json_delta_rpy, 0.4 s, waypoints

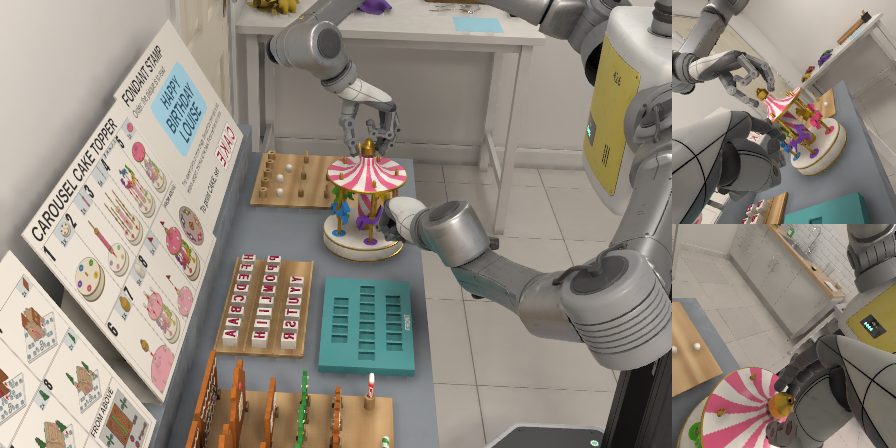R 528 -70 1106, -2 5 -100, -92 -39 0, 35, tips 14 25 134, 26 76 136, 7 77 136, -11 43 71. L 479 119 1009, 29 -34 -89, -28 86 -42, 0, tips 27 -85 102, 31 -119 131, 5 -44 70, -10 -41 63. Base. Camera 559 1314 1768, 1 -86 -51, -100 -3 3

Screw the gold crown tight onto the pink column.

{"right": {"position": {"x": -1.1, "y": 0.9, "z": 0.1}, "rotation": {"roll": -0.6, "pitch": -2.4, "yaw": 52.8}, "thumb": {"thumb_x": -0.2, "thumb_y": -0.4, "thumb_z": 0.0}, "middle": {"middle_x": 0.0, "middle_y": 0.6, "middle_z": 0.0}, "ring": {"ring_x": 0.0, "ring_y": -0.4, "ring_z": 0.2}}, "left": {"position": {"x": -0.3, "y": 0.3, "z": 0.2}, "thumb": {"thumb_x": 0.2, "thumb_y": 0.2, "thumb_z": 0.3}, "middle": {"middle_x": 0.1, "middle_y": 0.1, "middle_z": -0.5}, "ring": {"ring_x": 0.0, "ring_y": -0.1, "ring_z": 0.0}}, "base": {"forward": -0.1, "left": 0.1, "turn_left": 0.0}}
